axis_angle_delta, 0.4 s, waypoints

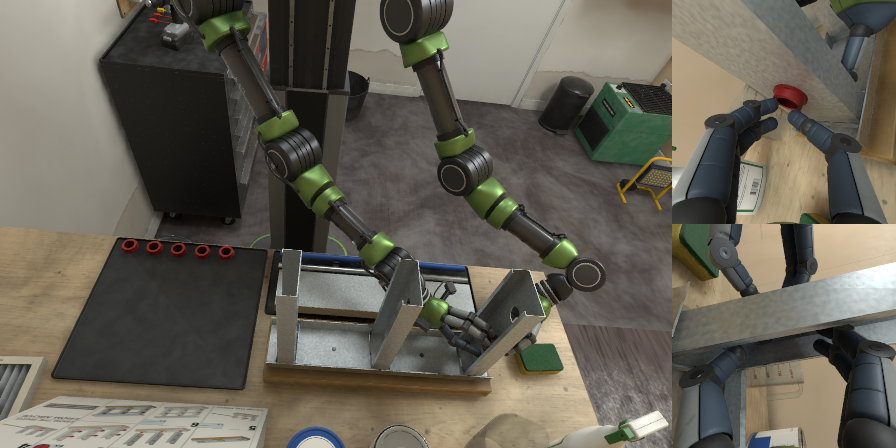R 656 376 1031, 65 76 1, 8 -9 99, 64, tips 0 -40 145, 12 42 146, -12 41 147. L 650 427 1023, 67 -71 -23, -55 -26 -80, 10, tips 0 13 145, 12 -15 147, -12 -14 146. Base. Camera 984 -19 1801, -64 10 -76, 4 99 10

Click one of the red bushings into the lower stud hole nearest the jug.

right position: -0.1 -0.6 0.2; rotation: 0.31 -0.91 0.28 0.8; gripper: 7.0; thumb: 0.0 -0.6 0.1; index: 0.0 -0.1 0.0; middle: 0.0 0.0 0.0
left position: 0.2 1.4 0.1; rotation: -0.48 -0.18 -0.86 0.6; gripper: 1.6; thumb: 0.0 0.6 0.2; index: 0.0 0.2 0.0; middle: 0.0 0.0 0.0
base: 0.0 0.0 0.0
